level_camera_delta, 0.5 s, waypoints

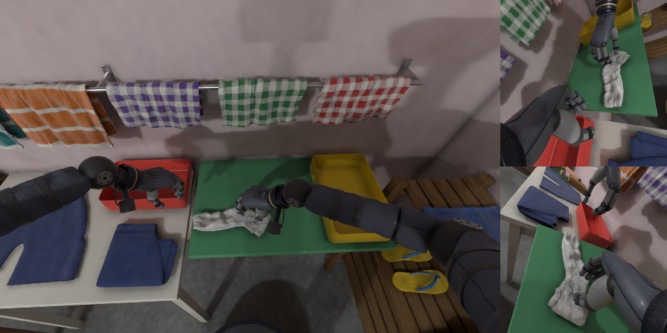R 1 658 348, -8 100 3, -90 -9 42, 35, tips 15 22 124, 21 72 125, 4 72 126, -13 73 122, -28 75 109. L -239 585 361, 0 100 0, -79 0 -61, 38, tips 15 -21 124, 21 -74 125, 4 -73 125, -13 -74 121, -28 -75 109. Base. Head 0 50. Camera 1528, 0 77 64, 100 0 0

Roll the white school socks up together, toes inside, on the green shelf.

R536507481499505496501t500500500i500500500m500500500r500500500l500500500 L500500500500500500499t500500500i500500500m500500500r500500500 B500500500 E501500
